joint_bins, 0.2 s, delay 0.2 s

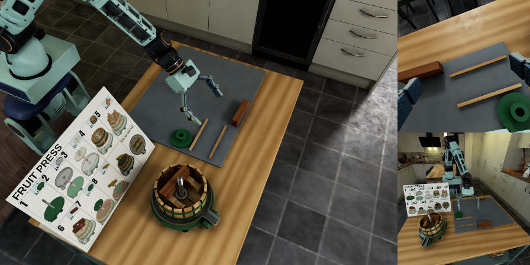R joints -8 40 13 105 73 -23 120, 689 129 1021, 69 -7 -72, -10 -99 0, 136. Torso joints 449. Base. Camera 948 -500 1867, -25 51 -82, 90 43 0

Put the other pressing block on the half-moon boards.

115 147 130 105 137 120 119 252 128 128 128 128
